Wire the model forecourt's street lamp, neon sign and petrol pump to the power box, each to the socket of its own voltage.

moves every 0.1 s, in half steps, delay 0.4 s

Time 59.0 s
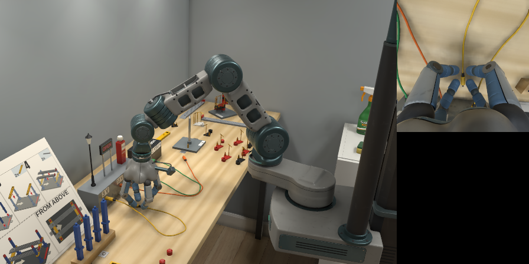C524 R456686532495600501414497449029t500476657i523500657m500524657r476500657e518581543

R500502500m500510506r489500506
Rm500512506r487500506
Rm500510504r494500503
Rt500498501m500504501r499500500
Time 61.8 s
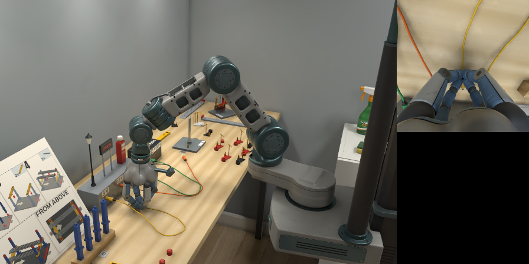C524 R456687532497600500414498449003t500491659i509500659m500514656r486500656e517582543

R499476503501502502500
R502458512501502504500t500528481
R509446524502502506500
R513444548503502509500
R518446568504504511500
R521448577503504514500
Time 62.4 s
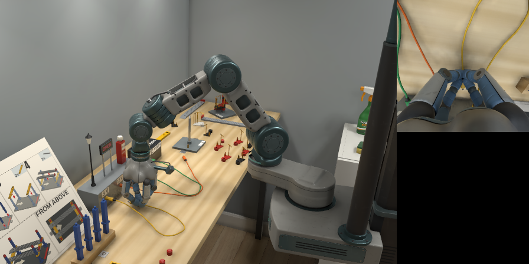C524 R456684532496600501414497450003t500491659i509500659m500514656r486500656e518581543

R520450580504504516500
R521452582505504515500
R521456584504504511500
R520470586503506508500
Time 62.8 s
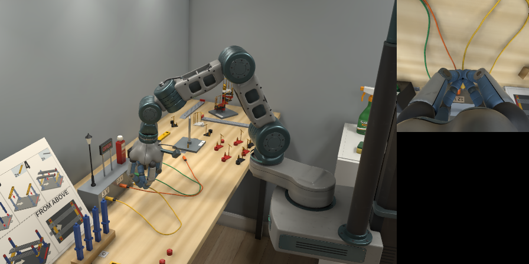C524 R459673544489599503413492451003t500491659i509500659m500514656r486500656e528575548

R521488588503506503500
R520508586501504497500
R519524582498504494500
R518536579497504491500
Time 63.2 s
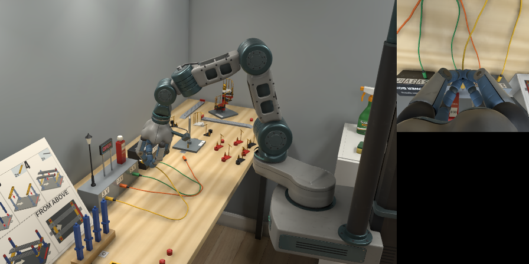C524 R463663561479597506413484454003t500491659i509500659m500514656r486500656e542571556

R517544577496506489500
R516546575495504487500
R516546573496504489500
R515542565497504491500
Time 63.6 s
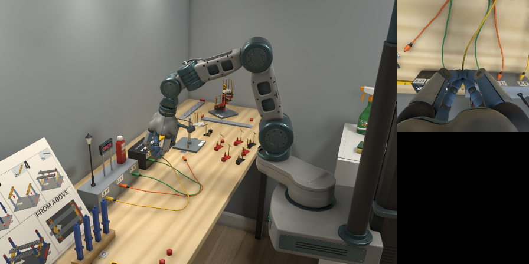C524 R468665579481598507411485457003t500491659i509500659m500514656r486500656e545571562

R514536557497504491500
R510526541497502492500
R506516528
R503508514501500497500
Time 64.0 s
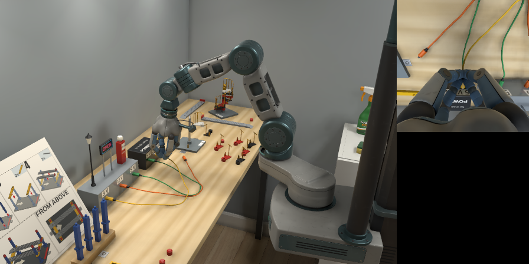C524 R471674593489599504409491459003t500491659i509500659m500514656r486500656e538575570

hold
hold
hold
hold
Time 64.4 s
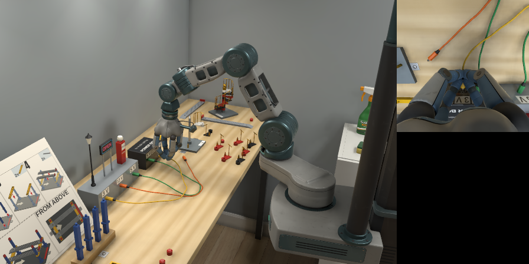C524 R473680603494600502408495461003t500491659i509500659m500514656r486500656e534579576

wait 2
R494496502501500504500
R486494503502500506500
R486498503
R491504503
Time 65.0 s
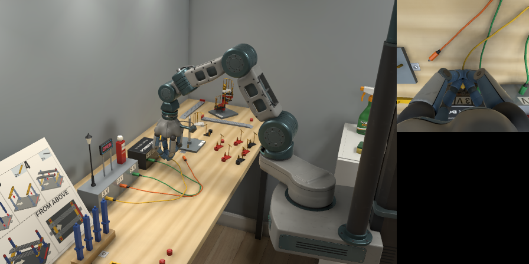C524 R473680603495600502408496461003t500491659i509500659m500514656r486500656e534579576

R493506505i462500470
R492504503
R491500503
R491498503
